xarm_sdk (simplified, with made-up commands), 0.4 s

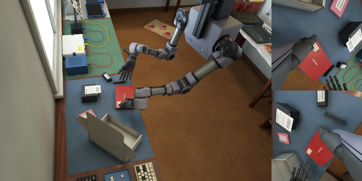R 523 -168 931, 57 81 -14, 18 -28 -94, 28, tips 55 104 74, 30 141 100, 5 153 102, -20 145 97, -44 120 88. L 594 -11 910, -22 -97 -13, -33 -5 94, 29, tips 55 -104 74, 30 -143 97, 5 -153 102, -20 -144 97, -44 -120 88. Base. Camera 1035 782 1989, -36 -56 -75, -88 47 7
right.set_servo_cartesian([522.9, -168.2, 931.3, -98.3, -17.6, -32.3])
right.set_gripper_position(252)
right.move_thumb(55.2, 103.7, 74.4)
right.move_index(30.0, 140.9, 100.2)
right.move_middle(5.0, 153.3, 101.9)
right.move_ring(-20.1, 144.8, 97.3)
right.move_little(-43.7, 119.8, 88.4)
left.set_servo_cartesian([594.3, -10.8, 910.4, 97.7, -17.8, -15.4])
left.set_gripper_position(259)
left.move_thumb(55.0, -103.9, 74.3)
left.move_index(30.3, -143.0, 97.4)
left.move_middle(5.0, -153.2, 102.0)
left.move_ring(-20.1, -144.4, 97.2)
left.move_little(-43.7, -119.8, 88.4)
base.move(0.0, 0.0, 0.0)

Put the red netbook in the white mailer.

right.set_servo_cartesian([523.0, -167.9, 924.8, -98.2, -17.6, -32.3])
right.set_gripper_position(250)
right.move_thumb(54.8, 103.9, 74.4)
right.move_index(29.9, 143.3, 96.8)
right.move_middle(5.0, 152.5, 102.5)
right.move_ring(-20.2, 144.2, 97.6)
right.move_little(-44.4, 122.3, 85.0)
left.set_servo_cartesian([594.0, -11.2, 903.9, 97.8, -17.8, -15.4])
left.set_gripper_position(263)
left.move_index(30.1, -142.0, 98.1)
left.move_middle(5.0, -153.2, 102.4)
left.move_ring(-20.3, -144.4, 97.1)
left.move_little(-43.8, -122.1, 85.0)
base.move(0.0, -0.1, 0.0)
